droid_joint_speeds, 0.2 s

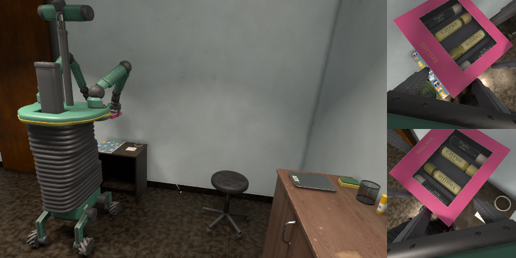R joints 36 50 46 122 106 -13 14, 489 -93 874, 26 32 -91, 78 -62 1, 94. L joints -8 38 4 121 84 13 57, 490 40 875, 27 -32 -91, -78 -62 -1, 96. Torso joints 668. Base. Camera -1485 -1092 1453, 95 11 -30, 13 -99 6

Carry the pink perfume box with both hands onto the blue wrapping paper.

[-0.96, -0.06, -1.19, -0.13, -0.85, 0.84, 1.10, 0.16, -0.04, 0.60, -0.06, -0.23, 1.45, 0.07, -1.56, 0.14, 0.001, 0.000, 0.000, 0.00]
